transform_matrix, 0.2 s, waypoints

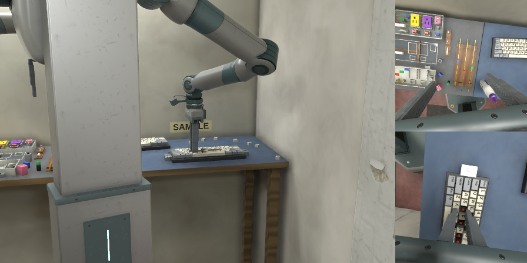R 357 -509 842, 0 0 -100, 97 -26 0, 21. L 568 -17 1073, 0 0 -100, 0 -100 0, 128. Base. Camera -1197 267 1334, 87 -44 -24, -45 -89 0
right matrix: 0.259 0.966 -0.002 0.357 0.966 -0.259 0.003 -0.509 0.002 -0.003 -1.000 0.842; gripper: 0.021
left matrix: 1.000 0.001 -0.002 0.568 0.001 -1.000 0.001 -0.017 -0.002 -0.001 -1.000 1.073; gripper: 0.128
base: 0.000 0.000 0.000

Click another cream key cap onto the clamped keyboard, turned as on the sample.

right matrix: 0.259 0.966 0.000 0.357 0.966 -0.259 0.002 -0.509 0.002 -0.001 -1.000 0.844
left matrix: 1.000 0.001 -0.002 0.568 0.001 -1.000 0.001 -0.018 -0.002 -0.001 -1.000 1.073
